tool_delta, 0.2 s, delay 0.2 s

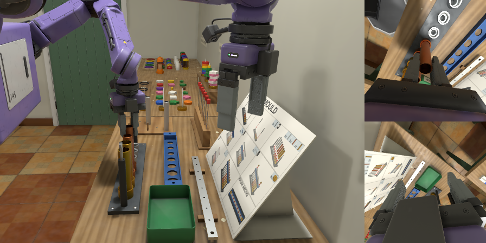R 109 169 486, 0 100 0, -64 0 -77, 94. L -155 351 828, 0 100 0, 90 0 44, 26. Base. Camera 498, 1 35 94, 100 -2 0

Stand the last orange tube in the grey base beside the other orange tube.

L500500511500500500489 B500500500
